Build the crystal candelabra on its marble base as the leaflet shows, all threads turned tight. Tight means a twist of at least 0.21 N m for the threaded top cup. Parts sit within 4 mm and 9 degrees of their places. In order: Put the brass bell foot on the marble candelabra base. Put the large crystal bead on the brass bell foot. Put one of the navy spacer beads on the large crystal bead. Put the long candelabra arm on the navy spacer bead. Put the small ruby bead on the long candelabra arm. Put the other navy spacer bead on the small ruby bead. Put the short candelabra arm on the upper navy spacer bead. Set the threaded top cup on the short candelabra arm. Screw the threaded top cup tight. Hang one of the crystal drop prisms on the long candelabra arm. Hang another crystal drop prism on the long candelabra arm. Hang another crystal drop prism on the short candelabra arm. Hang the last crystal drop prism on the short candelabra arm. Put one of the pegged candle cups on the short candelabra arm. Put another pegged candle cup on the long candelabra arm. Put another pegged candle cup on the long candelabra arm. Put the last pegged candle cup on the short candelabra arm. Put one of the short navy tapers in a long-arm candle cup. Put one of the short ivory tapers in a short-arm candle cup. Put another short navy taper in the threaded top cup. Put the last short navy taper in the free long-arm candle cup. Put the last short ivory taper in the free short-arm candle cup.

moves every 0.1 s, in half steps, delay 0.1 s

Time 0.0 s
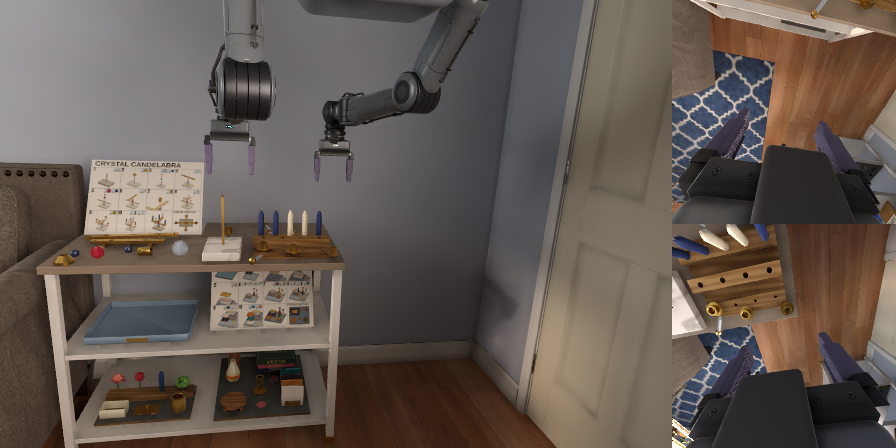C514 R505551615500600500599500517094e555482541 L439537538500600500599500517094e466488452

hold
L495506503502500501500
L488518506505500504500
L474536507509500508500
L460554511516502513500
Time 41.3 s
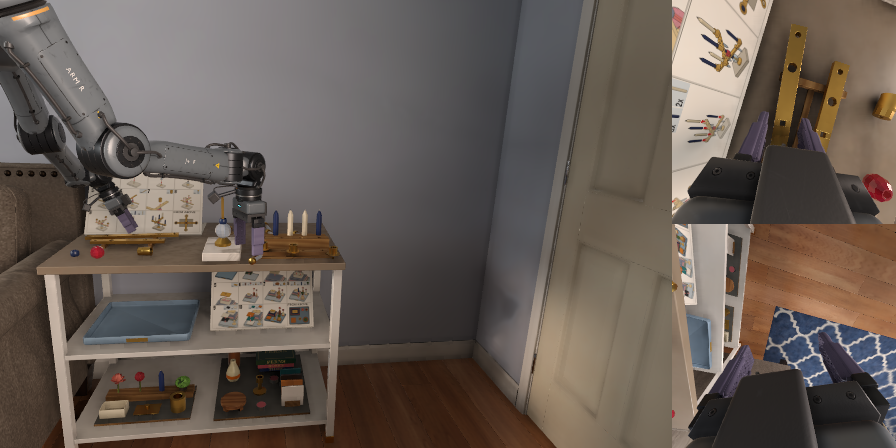C514 R452586532500600500559500419094e407517455 L329609641544589513528500404044e309519557

L507520503
L505510504
hold
hold
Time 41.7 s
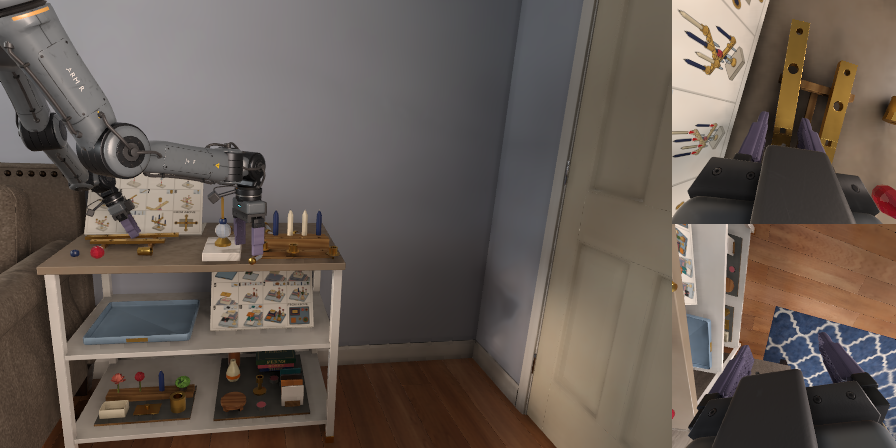C514 R452586532500600500559500419094e407517455 L330612641543589513528500404044e309518559

hold
L500500500500500500471
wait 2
L500500500
hold
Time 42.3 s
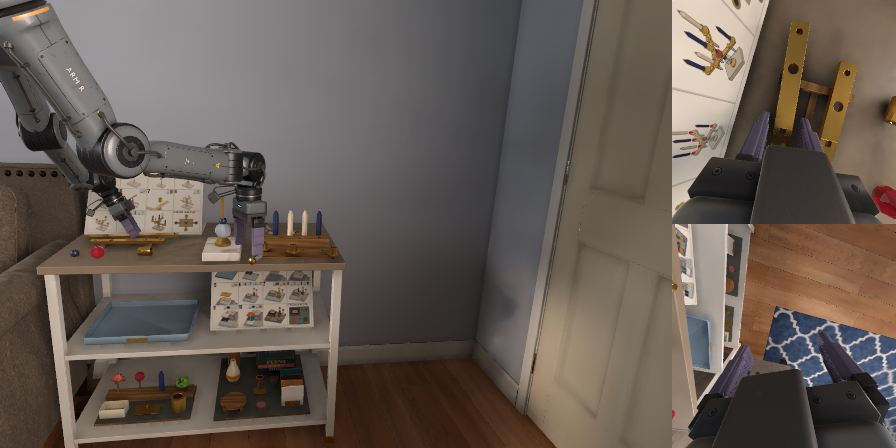C514 R452586532500600500559500419094e407517455 L330612641543589513528500404035e309518559

hold
L501498498
L501492498500498500500
L508482499499494502500
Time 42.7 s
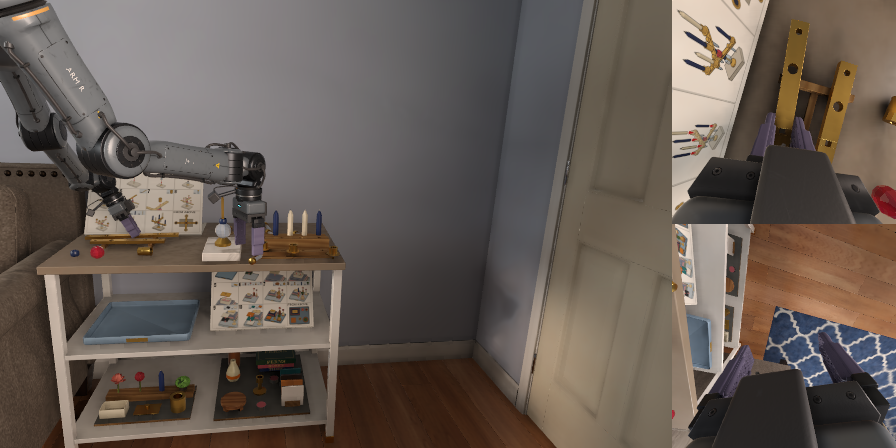C514 R452586532500600500559500419094e407517455 L330612641543589513528500404026e309518559

L522470495497490503500
L543460491496480505500
L561452485495470506500
L576446482495464506500
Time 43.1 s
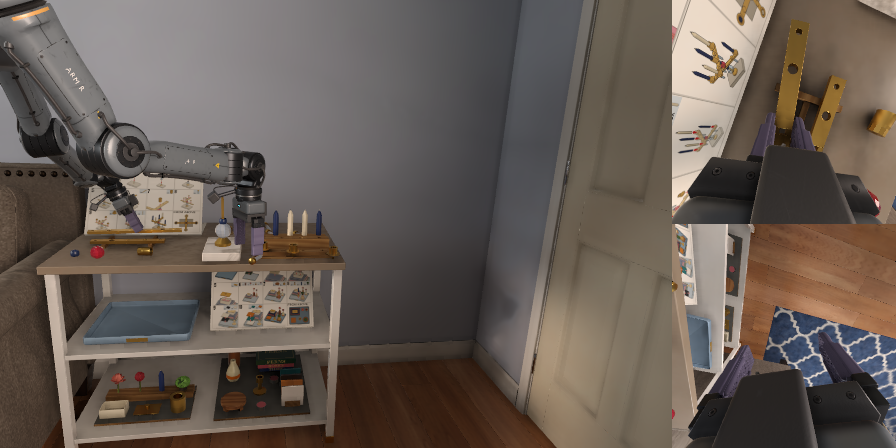C514 R452586532500600500559500419094e407517455 L335606640540591515537499407026e315522551

L586444480495458506500
L592442479495456506500
L592442479496456505500
L590442481499456504500
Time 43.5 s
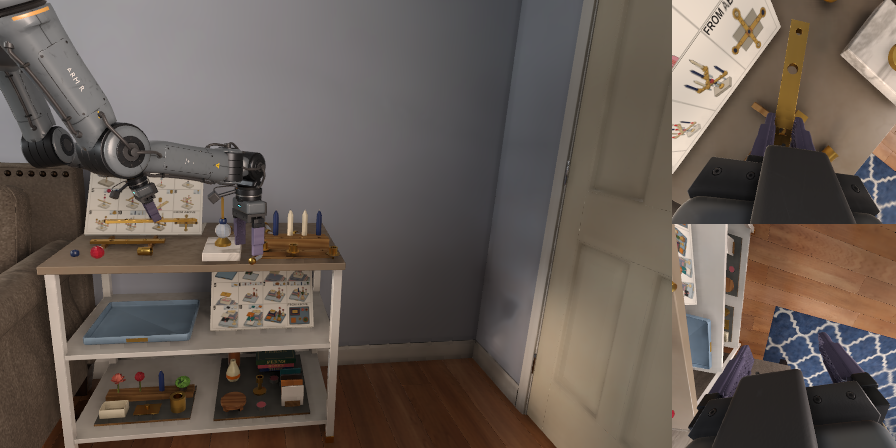C514 R452586532500600500559500419094e407517455 L356592635528593523567498426026e326526534

L592442479499454504500
L590442478500454503500
L592442479503456503500
L593442478504456501500
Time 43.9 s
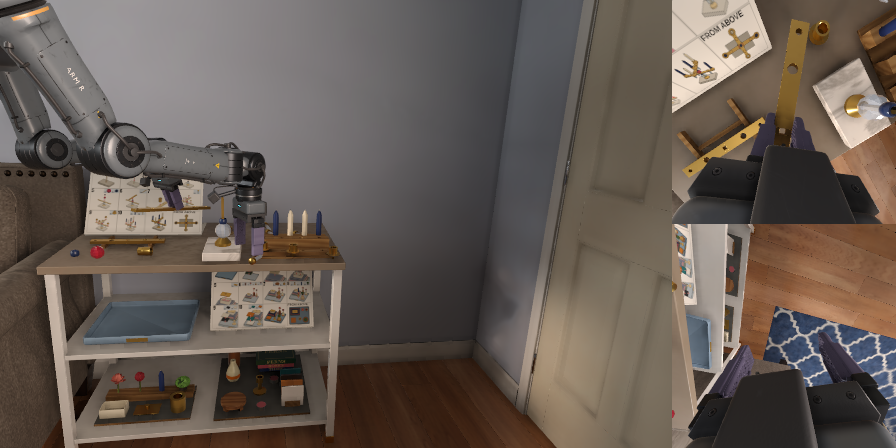C514 R452586532500600500559500419094e407517455 L373581630517594530587500450026e325527533

L593442478504456501500
L594442476506454499500
L593446478508454499500
L587452478510458498500
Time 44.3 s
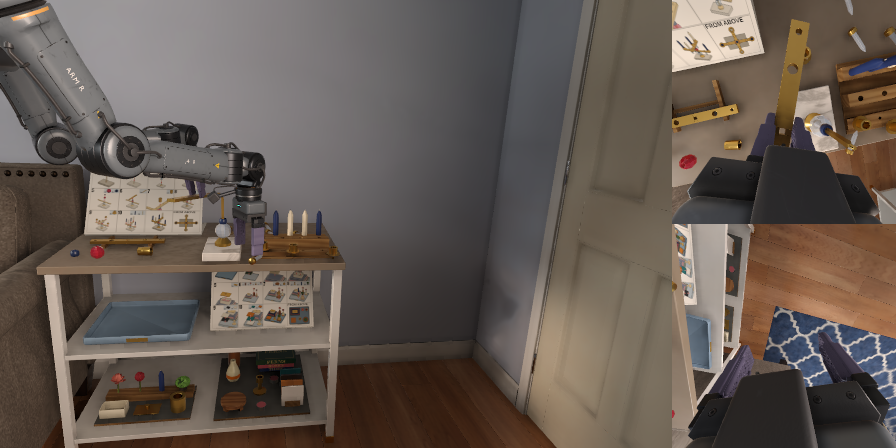C514 R452586532500600500559500419094e407517455 L396567625503592538599502488026e329520551

L578460481510464498500e571454545
L559472484507472498500e567462526
L540484489504482498500e544474513
L522492495503490500500
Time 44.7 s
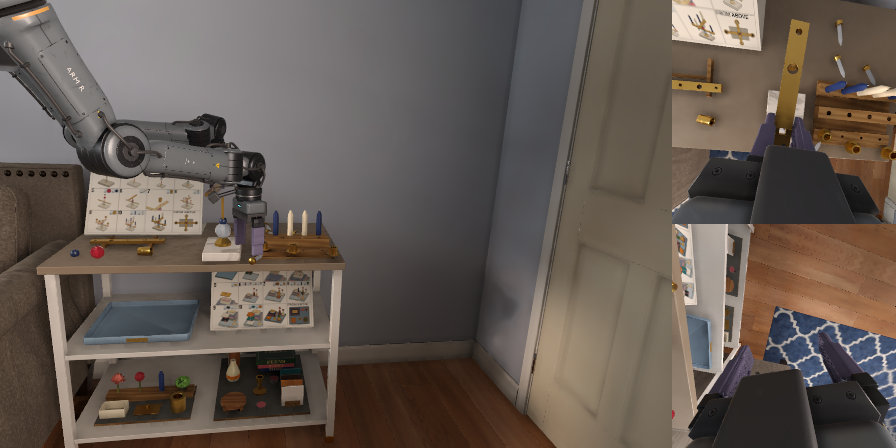C514 R452586532500600500559500419094e407517455 L411559621493590544599501514026e342512557

L511496496
L507498498501498498500
hold
hold
